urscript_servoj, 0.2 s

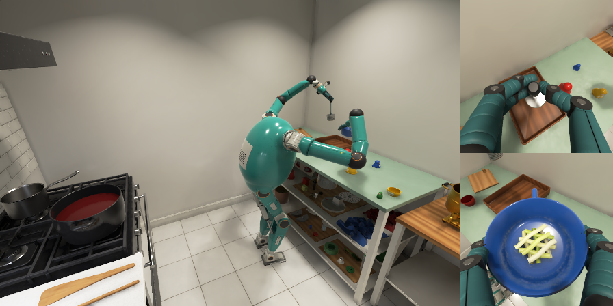R joints 68 70 -9 119 91 -78 102, 497 -162 306, 49 59 -64, 76 -65 -1, 123, tips 0 -74 145, 12 68 146, -12 64 147. L joints 111 77 -48 86 -87 79 -76, 616 247 438, 67 -32 -67, -43 -90 0, 4, tips 0 10 144, 12 -7 145, -12 -16 146. Torso joints 443. Base. Camera -602 -1354 795, 19 89 -40, 97 -22 -4
servoj([1.1881, 1.2181, -0.1651, 2.0843, 1.5966, -1.3682, 1.7744]) # right
rq_move(6) # right
set_thumb([0.000, -0.074, 0.145]) # right
set_index([0.012, 0.068, 0.146]) # right
set_middle([-0.012, 0.064, 0.147]) # right
servoj([1.9397, 1.3359, -0.8409, 1.4984, -1.5232, 1.3821, -1.3208]) # left
rq_move(246) # left
set_thumb([0.000, 0.010, 0.144]) # left
set_index([0.012, -0.007, 0.145]) # left
set_middle([-0.012, -0.016, 0.146]) # left
set_torso([0.443])
set_base([0.000, 0.000, 0.0000])

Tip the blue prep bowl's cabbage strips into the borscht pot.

servoj([1.1870, 1.2189, -0.1638, 2.0847, 1.5974, -1.3678, 1.7746]) # right
rq_move(37) # right
set_thumb([0.000, -0.049, 0.152]) # right
set_index([0.012, 0.038, 0.150]) # right
set_middle([-0.012, 0.034, 0.150]) # right
servoj([1.9394, 1.3368, -0.8405, 1.5003, -1.5233, 1.3813, -1.3195]) # left
rq_move(255) # left
set_thumb([0.000, -0.011, 0.132]) # left
set_index([0.012, 0.003, 0.139]) # left
set_middle([-0.012, 0.009, 0.134]) # left
